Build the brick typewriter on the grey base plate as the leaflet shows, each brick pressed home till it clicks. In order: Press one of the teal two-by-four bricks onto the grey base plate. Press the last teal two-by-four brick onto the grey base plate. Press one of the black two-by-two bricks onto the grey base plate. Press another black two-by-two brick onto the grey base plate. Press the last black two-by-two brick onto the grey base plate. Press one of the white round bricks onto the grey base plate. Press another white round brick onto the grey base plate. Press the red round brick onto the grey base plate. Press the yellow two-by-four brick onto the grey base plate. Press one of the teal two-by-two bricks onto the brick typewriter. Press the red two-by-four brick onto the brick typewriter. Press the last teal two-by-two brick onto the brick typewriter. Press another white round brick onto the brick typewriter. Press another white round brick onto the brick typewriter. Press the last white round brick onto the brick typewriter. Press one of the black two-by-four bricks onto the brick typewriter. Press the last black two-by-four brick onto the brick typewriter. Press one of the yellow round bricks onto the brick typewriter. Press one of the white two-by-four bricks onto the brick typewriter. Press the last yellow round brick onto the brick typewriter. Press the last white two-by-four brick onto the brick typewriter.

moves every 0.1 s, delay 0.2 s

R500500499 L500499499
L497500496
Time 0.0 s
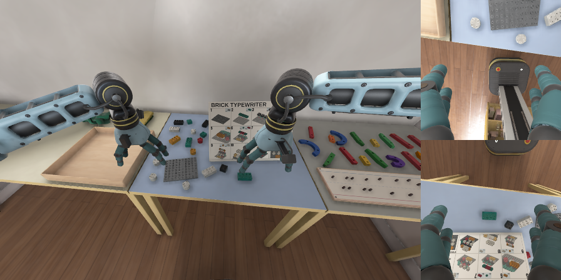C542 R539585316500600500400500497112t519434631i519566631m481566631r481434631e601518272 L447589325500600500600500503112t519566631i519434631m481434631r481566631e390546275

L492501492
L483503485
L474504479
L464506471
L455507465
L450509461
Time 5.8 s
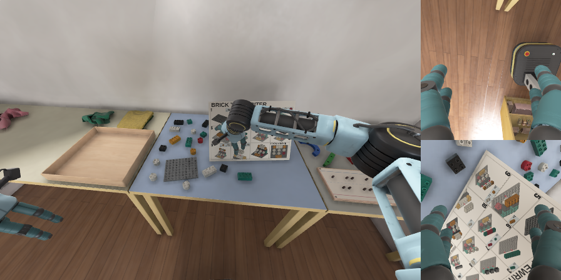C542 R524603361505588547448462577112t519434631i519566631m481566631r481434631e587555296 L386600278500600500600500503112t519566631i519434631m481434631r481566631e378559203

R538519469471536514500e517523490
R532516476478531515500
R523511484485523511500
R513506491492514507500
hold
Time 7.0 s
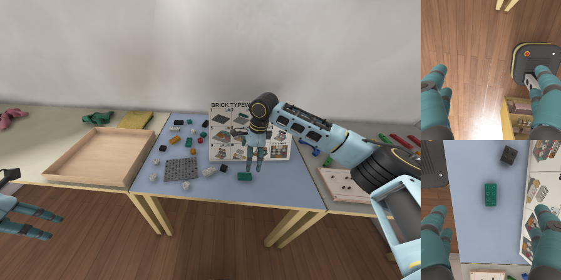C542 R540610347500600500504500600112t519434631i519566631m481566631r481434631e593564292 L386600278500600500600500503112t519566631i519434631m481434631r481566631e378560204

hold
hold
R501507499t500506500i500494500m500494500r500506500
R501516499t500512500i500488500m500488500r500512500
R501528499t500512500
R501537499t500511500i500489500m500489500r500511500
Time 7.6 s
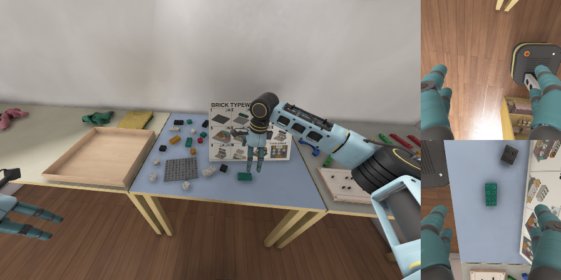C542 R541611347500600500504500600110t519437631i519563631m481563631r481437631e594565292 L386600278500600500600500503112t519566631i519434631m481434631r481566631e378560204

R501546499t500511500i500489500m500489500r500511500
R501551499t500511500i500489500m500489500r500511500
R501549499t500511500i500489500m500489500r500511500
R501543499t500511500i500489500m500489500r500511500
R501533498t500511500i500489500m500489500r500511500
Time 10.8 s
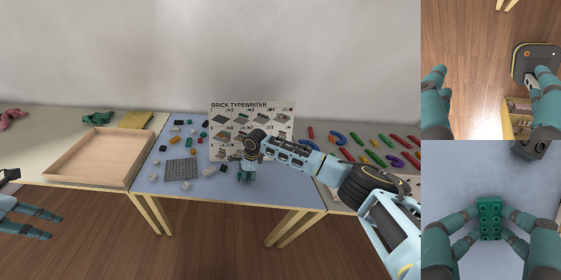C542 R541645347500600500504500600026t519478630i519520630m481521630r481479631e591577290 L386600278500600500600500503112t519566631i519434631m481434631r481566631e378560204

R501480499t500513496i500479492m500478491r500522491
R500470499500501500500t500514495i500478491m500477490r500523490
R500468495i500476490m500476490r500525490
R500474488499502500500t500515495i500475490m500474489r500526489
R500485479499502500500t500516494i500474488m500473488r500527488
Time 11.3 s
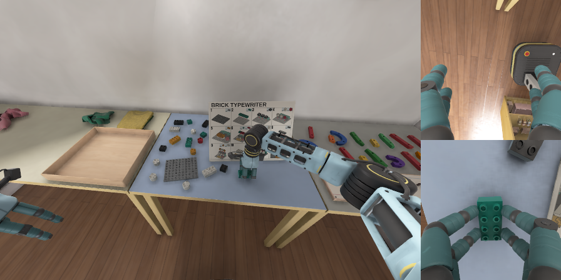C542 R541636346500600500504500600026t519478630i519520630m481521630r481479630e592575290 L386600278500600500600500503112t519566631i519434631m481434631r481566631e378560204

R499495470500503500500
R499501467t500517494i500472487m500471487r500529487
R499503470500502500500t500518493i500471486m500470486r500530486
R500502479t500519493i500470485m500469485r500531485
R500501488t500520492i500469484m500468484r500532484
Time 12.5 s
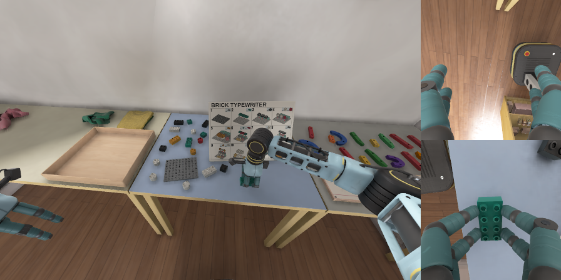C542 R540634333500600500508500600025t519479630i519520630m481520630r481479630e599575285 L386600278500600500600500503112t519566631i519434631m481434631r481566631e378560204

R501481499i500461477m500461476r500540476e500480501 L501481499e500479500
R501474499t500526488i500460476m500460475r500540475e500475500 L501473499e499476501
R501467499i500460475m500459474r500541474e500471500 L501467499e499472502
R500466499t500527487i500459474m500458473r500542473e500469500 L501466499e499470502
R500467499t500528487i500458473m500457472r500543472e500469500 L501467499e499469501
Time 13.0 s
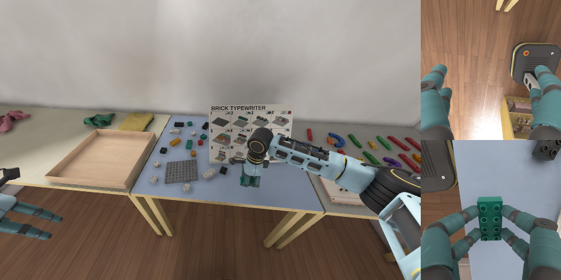C542 R540633334500600500508500600025t519479630i519520630m481520630r481479630e600574285 L386599278500600500600500503112t519566631i519434631m481434631r481566631e378559204

R500468499t500529486i500457472m500457471r500544471e500469501 L501468499e499469501
R501471499e500472500 L501471499e500472501
R501473499e500473500 L501472499e500472501
R501473499e500473500 L501472499e500473501
R501473499e500473500 L501473499e500473501
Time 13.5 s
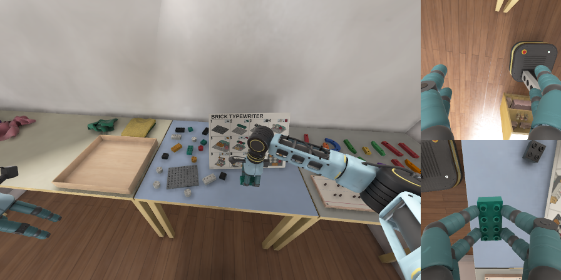C542 R540633333500600500508500600025t519479630i519520630m481520630r481480630e600575286 L386598278500600500600500503112t519566631i519434631m481434631r481566631e378560204

R501473499e500473500 L501473499e500473501
R501473499e500473500 L501473499e500472501
R501475499e499474500 L501474499e500472500
R501479499e499475500 L501479499e500473499
R500486499 L501486499e500481500
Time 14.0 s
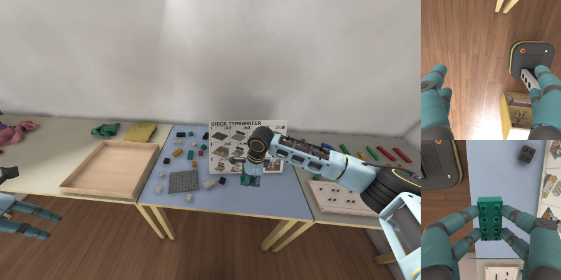C542 R540633333500600500508500600025t519479630i519520630m481520630r481480630e600575285 L386599278500600500600500503112t519566631i519434631m481434631r481566631e378560204

hold
hold
R501499499
hold
hold
R501499499 B501500501
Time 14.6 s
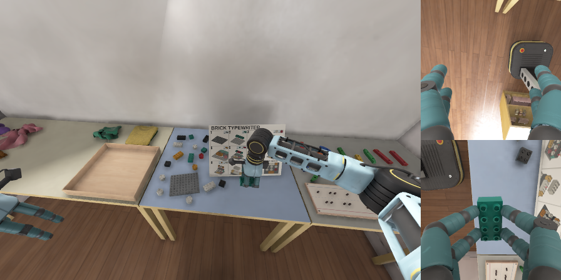C542 R540634333500600500508500600025t519479630i519520630m481520630r481480630e599574285 L386600278500600500600500503112t519566631i519434631m481434631r481566631e378559203

B508503508
B518507521
B530512534
B540517545
Rt500528486i500457471m500456470r500544470 B549521553
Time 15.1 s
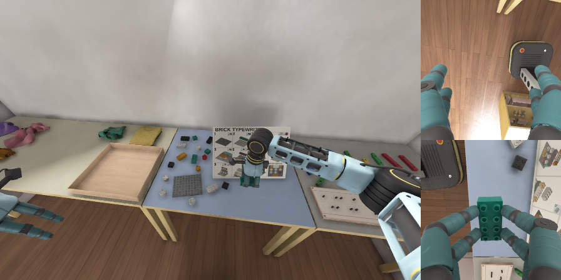C542 R539634334500600500508500600025t519479630i519520630m481520630r481480630e600574284 L386600279500600500600500503112t519566631i519434631m481434631r481566631e377559205

B553523559
B555524561
B554523561
L500499496 B551522558
B545519551
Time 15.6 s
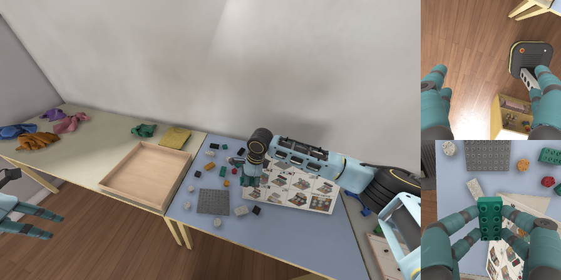C542 R540634333500600500508500600025t519479630i519520630m481520630r481480630e602574280 L386600278500600500600500503112t519566631i519434631m481434631r481566631e379559203

B537516542
B527511530
B515506517
hold
hold
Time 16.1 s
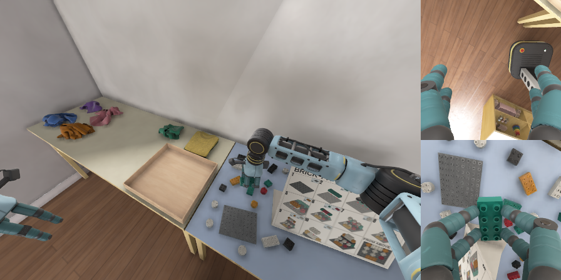C542 R540634332501600500508500600025t519479630i519520630m481520630r481480630e601574283 L387600277500600500600500503112t519566631i519434631m481434631r481566631e379559201

hold
hold
hold
hold
hold
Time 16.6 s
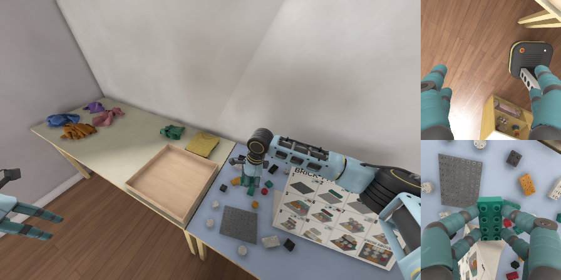C542 R540634334500600500508500600025t519479630i519520630m481520630r481480630e599574285 L386600278500600500600500503112t519566631i519434631m481434631r481566631e378559203

hold
R501503493500501500500
R500509487500502500500
R500516477500503500500
R500522468500504500500
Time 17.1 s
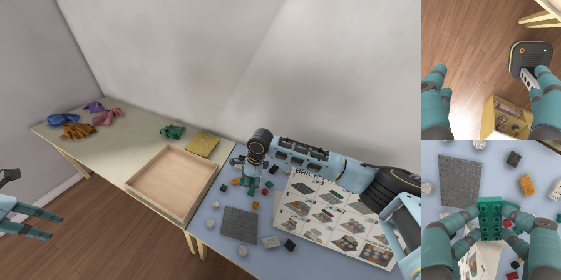C542 R540636331500600500509500600025t519479630i519520630m481520630r481480630e600575285 L386600278500600500600500503112t519566631i519434631m481434631r481566631e378559203

R500529458500505500500
R499534451500506500500
R499538446500507500500
R499539444500508500500
R499540444500507500500
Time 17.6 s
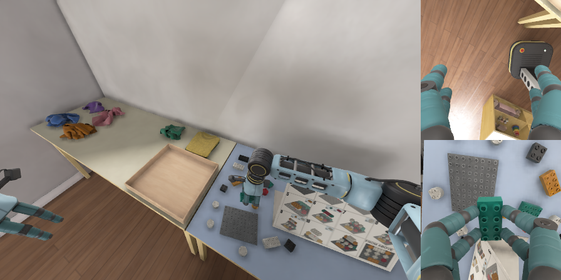C542 R539647316501600500516500599025t519479630i519520630m481520630r481480630e605579279 L386600278500600500600500503112t519566631i519434631m481434631r481566631e378559204

R499539446500507500500e507514483
R499538454500506500500
R499535465500506500500
R500530478t500528488
R500524489500503500500
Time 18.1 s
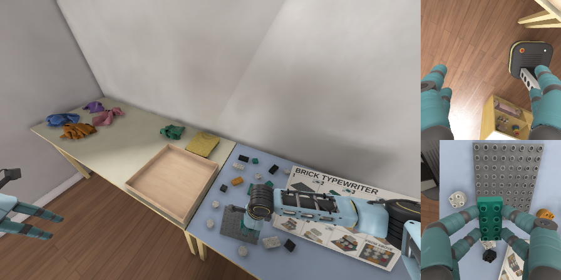C542 R539663296501600501525499597025t519479630i519520630m481520630r481480630e607586272 L386600279500600500600500503112t519566631i519434631m481434631r481566631e378559204

hold
R500507498
hold
hold
R501500499
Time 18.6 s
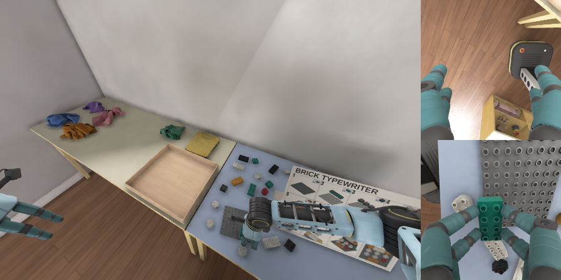C542 R538669294502600501528499596025t519479630i519519630m481520630r481480630e606589271 L386600279500600500600500503112t519566631i519434631m481434631r481566631e378559204

hold
R501502500
R501505502
R501509503500500501500
R501510503
R501511501
R501512500
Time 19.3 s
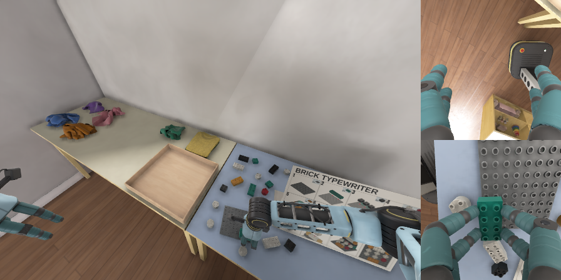C542 R538672295501600500528499596025t519479630i519519630m481520630r481480630e605589271 L386600279500600500600500503112t519566631i519434631m481434631r481566631e378559204

R500512499
R500510499
R500507499
R501505499
R501504499
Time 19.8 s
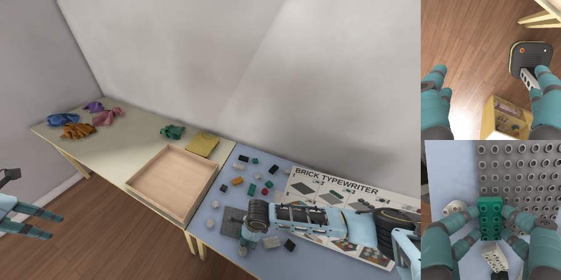C542 R538676295501600500528499596025t519479630i519519630m481520630r481480630e604591271 L386600279500600500600500503112t519566631i519434631m481434631r481566631e378559204

hold
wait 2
R501505499
R501508499
R501512499
R501514499
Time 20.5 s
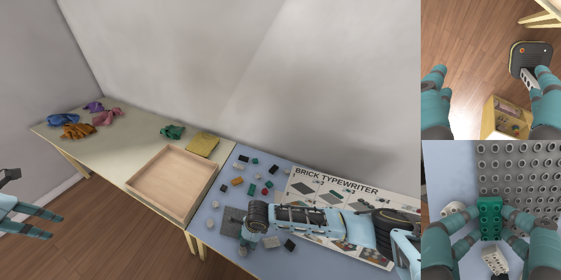C542 R538677295501600500528499596025t519479630i519519630m481520630r481480630e604592271 L386600279500600500600500503112t519566631i519434631m481434631r481566631e378559204

Rt500529485m500457471r500543471
R501512499
hold
hold
R501506500t500522490i500465481m500465481r500535481
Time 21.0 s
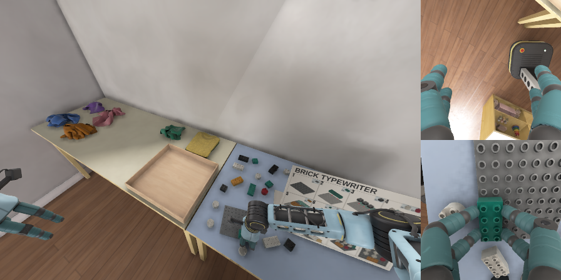C542 R538678296501600501528499596024t518479629i519520630m481520630r481480630e604592272 L386600279500600500600500503112t519566631i519434631m481434631r481566631e378559205

R501500500t500508498i500487496m500487496r500513496
R501498500t500499500i500501500m500501500r500499500
R501496500t500499500i500501500m500501500r500499500
R501489499t500498500i500503500m500503500r500498500
R501480499500498500500t500496500i500505500m500505500r500495500e505489503
R502474502500493500500t500492501i500509500m500508500r500492500
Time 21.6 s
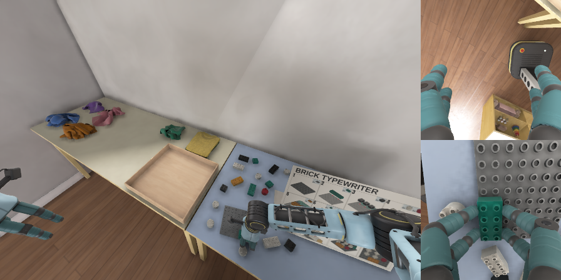C542 R538677295501600500528499596029t518477630i519522630m481523631r481477630e604591270 L386600279500600500600500503112t519566631i519434631m481434631r481566631e378559204

R503473507500487500500t500494501
R506478517500481500500t500496501
R509485526499478500500i500502501r500498501
R512493534499476500500
R513497537499475500500
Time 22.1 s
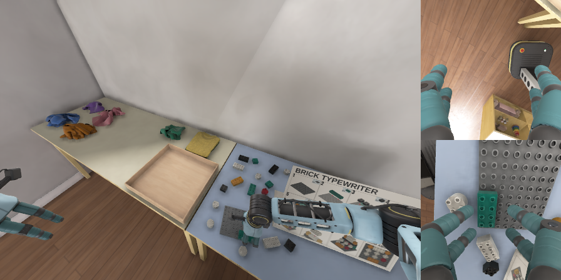C542 R540668299501600501510499599045t518469631i519531631m481530631r481470631e606586273 L386600279500600500600500503112t519566631i519434631m481434631r481566631e378559204

R513499538500475500500
R513499538500475500500
R513499538500475500500
R513499539501474500500
R513499539501474501500
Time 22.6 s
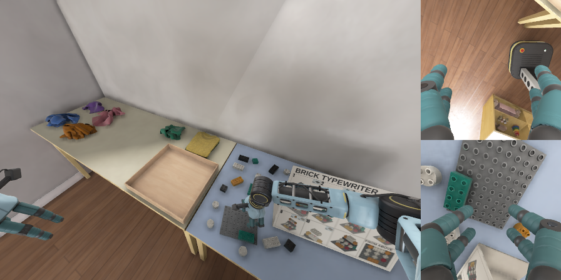C542 R545667315501600499475501597045t518469631i519531631m481531631r481469631e604583277 L386600278500600500600500503112t519566631i519434631m481434631r481566631e378559204

R513500539501474501500e490493514
R513500539500475500500
R513499539500475500500
R514499539500475500500
R514499538501475500500
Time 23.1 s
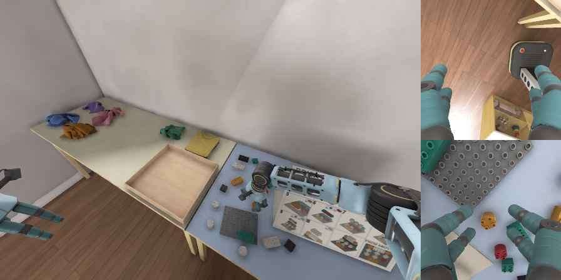C542 R549667329500600499445501584045t518469631i519531631m481531631r481469631e600581282 L386600278500600500600500503112t519566631i519434631m481434631r481566631e378559204

R513501537501475500500
R512504535501475500500
R510511528501477500500
R507516519501480500500
R504518510501485500500
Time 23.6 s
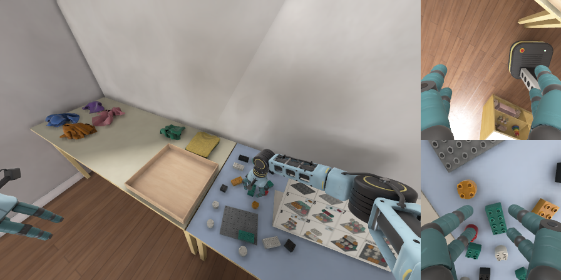C542 R555668346500600499418500557045t518469631i519531631m481531631r481469631e592581287 L386600278500600500600500503112t519566631i519434631m481434631r481566631e378559203

R502515504501489500500
R501510501
hold
R501501499
hold
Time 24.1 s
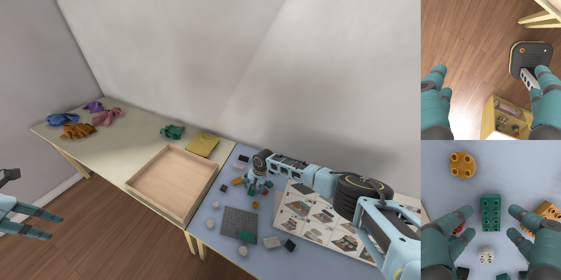C542 R556674349500600500410500544045t518469631i519531631m481531631r481469631e588584288 L386600278500600500600500503112t519566631i519434631m481434631r481566631e378559203

R501500499500500500500
hold
hold
hold
R501506500
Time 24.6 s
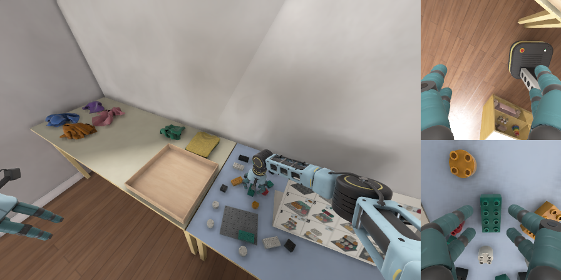C542 R556674349500600500410500544045t518469631i519531631m481531631r481469631e588584288 L386600278500600500600500503112t519566631i519434631m481434631r481566631e378559203

R501512500t500504501i500496500m500496501r500504500
R501515500t500507499i500488498m500490499r500511498
R501513500t500503500i500497500m500497501r500503500
R500508500t500509498i500486497m500487497r500514497
Rt500499500i500503500m500502500r500497500
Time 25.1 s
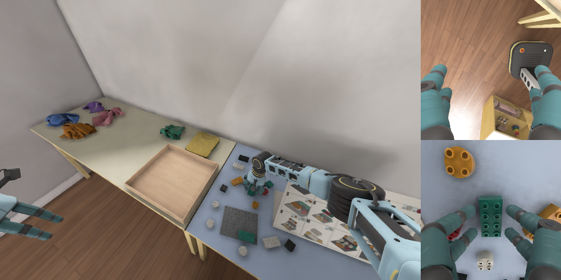C542 R556678349500600500410500544034t518474631i519524631m481525631r481475631e585586288 L386600278500600500600500503112t519566631i519434631m481434631r481566631e378559203

hold
Rt500504500i500494499m500494499r500507499
Rt500518494i500473490m500473490r500528490
R501501499t500530487i500457476m500458477r500543476
Rt500506499i500491498m500491498r500509498
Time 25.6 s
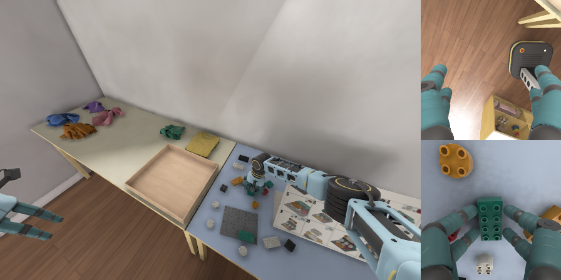C542 R556679349500600500410500544026t518478630i519521630m481521630r481479630e584587288 L386600278500600500600500503112t519566631i519434631m481434631r481566631e378559203

Rt500517494i500474488m500473488r500526488
Rt500527487i500459475m500459475r500540475
Rt500530485i500457472m500457472r500543472
Rm500457472
Ri500457471
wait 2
R501492499
R500484499500501500500
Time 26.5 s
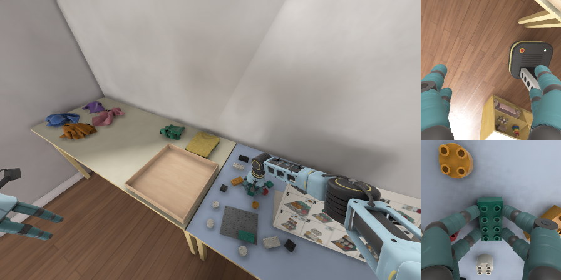C542 R556679349500600500410500544025t518479630i519520630m481521630r481480630e585587288 L386600278500600500600500503112t519566631i519434631m481434631r481566631e378559203

R500475498500505500500
R498470495500511500500
R493471488500517500500e518485498
R488475480500521500500e518487496
R483483472500524500500e517491494
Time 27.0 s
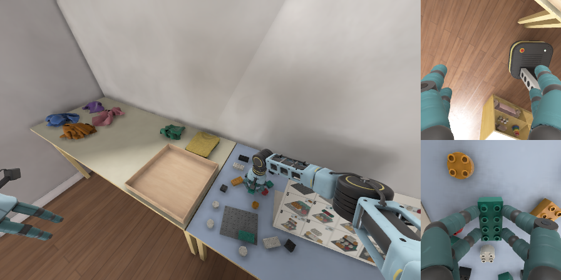C542 R555670348500600500415500553025t518479630i519520630m481521630r481480630e590583288 L386600278500600500600500503112t519566631i519434631m481434631r481566631e378559203

R479491466500525501500
R477496463500526501500
R476498462499526501500
R476498461499526500500
R476498461499526500500
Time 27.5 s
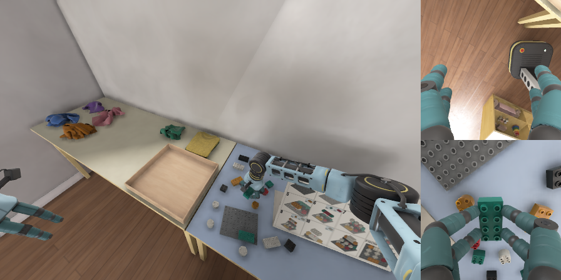C542 R547666335500600501438499578025t518479630i519520630m481521630r481480630e596581285 L386600278500600500600500503112t519566631i519434631m481434631r481566631e378559203

R476498462500525500500
R476499462500525501500
R476498462500526501500
R476498462500526501500e498507497
R476498462500526501500
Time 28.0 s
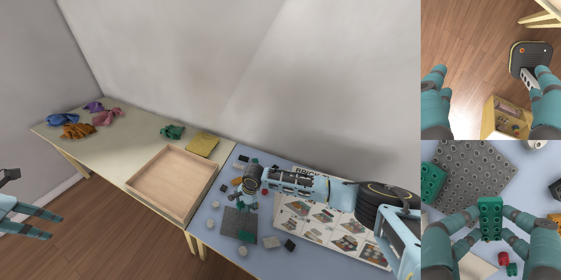C542 R537666320500600501470499595025t518479630i519520630m481521630r481480630e598584282 L386600278500600500600500503112t519566631i519434631m481434631r481566631e378559204

R476499462500526500500
R476499461499526500500
R476500463499525500500
R481506468500523501500
R485513476500520501500
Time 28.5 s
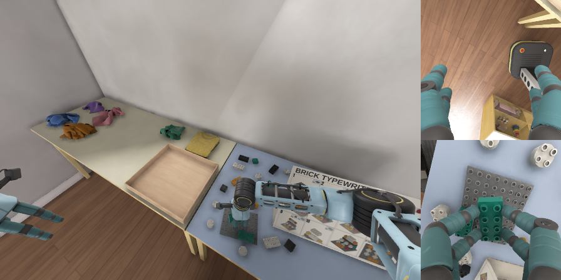C542 R526665304500600500509500600025t518479630i519520630m481521630r481480630e596589281 L386600278500600500600500503112t519566631i519434631m481434631r481566631e378559204

R492516485500516501500
R496515492500511500500
R499509497500506500500
hold
R501501499
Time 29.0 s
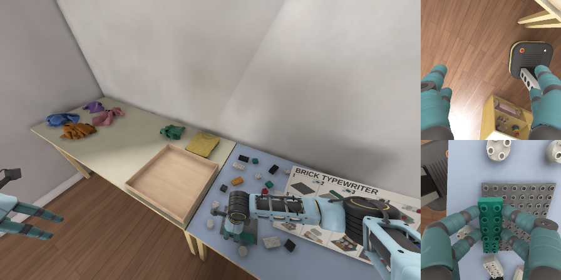C542 R522670299500600500527500596025t518479630i519520630m481521630r481480630e593594279 L386600279500600500600500503112t519566631i519434631m481434631r481566631e378559204

hold
hold
R501505499
R501509499500501500500
R501513499
R502513499
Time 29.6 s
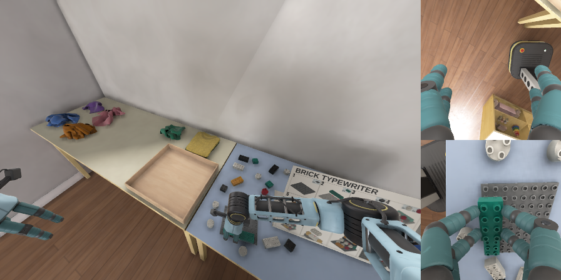C542 R522672299500600500528500596025t518479630i519520630m481521630r481480630e593594279 L386600278500600500600500503112t519566631i519434631m481434631r481566631e378559204

R502511499
R502509499
R502507499e499500501
R501505499
hold
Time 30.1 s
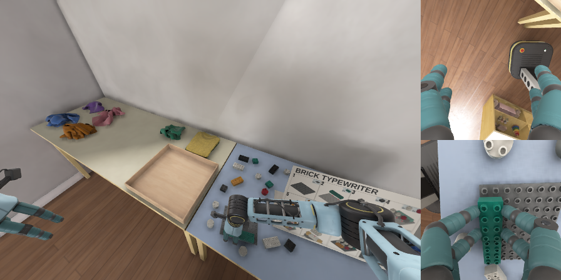C542 R523677299500600500528500596025t518479630i519520630m481521630r481480630e592596278 L386600278500600500600500503112t519566631i519434631m481434631r481566631e378559204

R501501499
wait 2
R501505499
R501509499
R501512499t500528486m500457471r500542472
R501514499
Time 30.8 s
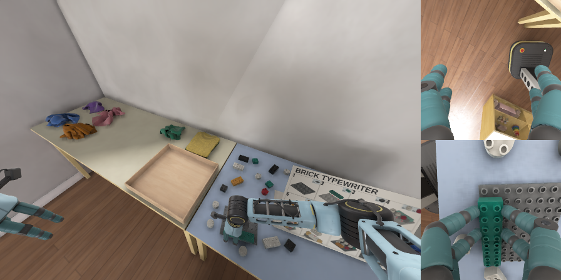C542 R523677299500600501528499596025t518480630i519520630m481521630r481480630e592596279 L386600279500600500600500503112t519566631i519434631m481434631r481566631e378559204

R501513499
hold
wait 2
R501506499t500515494i500476489m500476489r500524489
R501500499t500501500i500501500m500501500r500501500
R501498499t500498500i500502500m500502500r500498500
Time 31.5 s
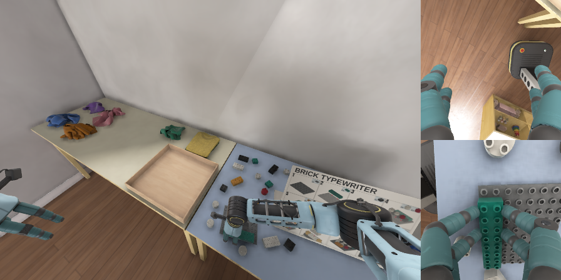C542 R523678300500600501528499596025t518480629i519520630m481521630r481480630e591596279 L386600279500600500600500503112t519566631i519434631m481434631r481566631e378559205

R501496500t500499500r500499500
R501488500t500498500i500501500m500501500r500498500
R502480499500501500500t500495500i500506500m500505500r500494500
R508472497500503500500t500492501i500508501m500507501r500491501
R516471495500506500500
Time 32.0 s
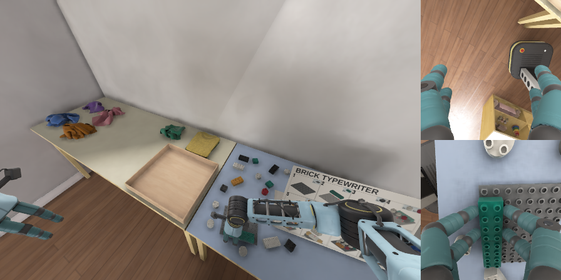C542 R523676299500600500528500596031t518477630i519524630m481524630r481477630e592595278 L386600279500600500600500503112t519566631i519434631m481434631r481566631e378559204

R531478492500509500500r500495501e529483489
R544487489500511500500e537481481
R557495486500513500500e544477471
R565499484500515500500e546475463
R569500482500515500500e545470458
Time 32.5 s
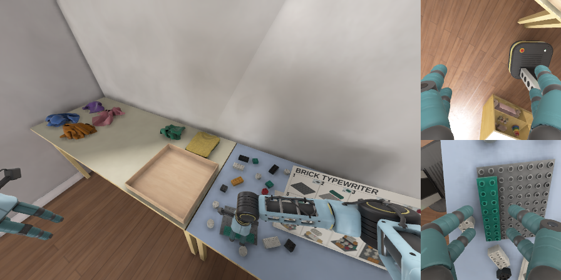C542 R535667296500600501540499592045t518469631i519531631m481530631r481469631e605588273 L386600278500600500600500503112t519566631i519434631m481434631r481566631e378559204

R571500482500516500500
R571500482500516500500
R571500482499516500500
R568500482499515500500
R564501484499514499500
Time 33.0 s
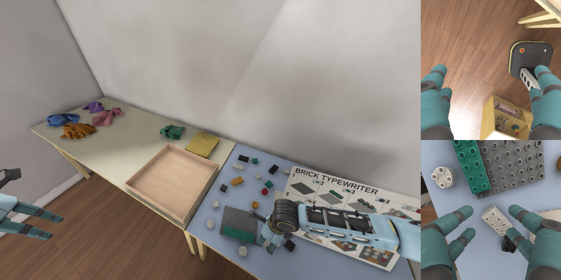C542 R560667290500600501557499582046t518469631i519531631m481531631r481469631e621575255 L386600279500600500600500503112t519566631i519434631m481434631r481566631e377559204

R553507486500512499500
R540513489500510499500
R525518493500508500500
R513519496500506500500
R505514499
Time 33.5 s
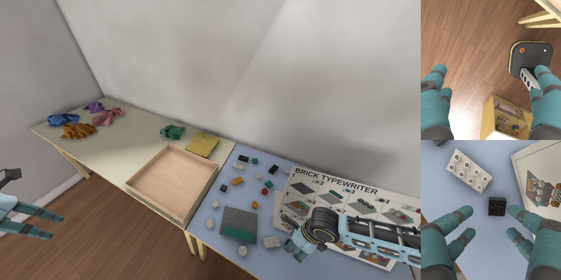C542 R584670284500600500572500570046t518469631i519531631m481531631r481469631e626566244 L386600279500600500600500503112t519566631i519434631m481434631r481566631e377559204

R502508499
hold
L500500499
hold
hold
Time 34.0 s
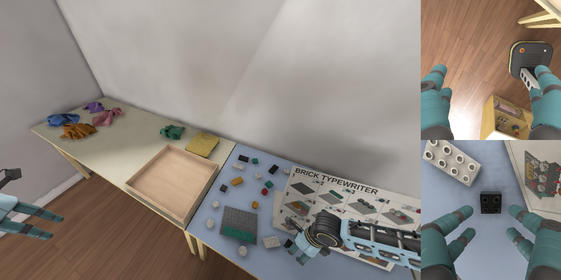C542 R585674283500600500574500568046t518469631i519531631m481531631r481469631e626567245 L386600279500600500600500503112t519566631i519434631m481434631r481566631e377559204

hold
hold
R499500500
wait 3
R501506500
R501512500t500504501i500496500m500497500r500504500
R501515500t500507499i500488498m500488498r500512498
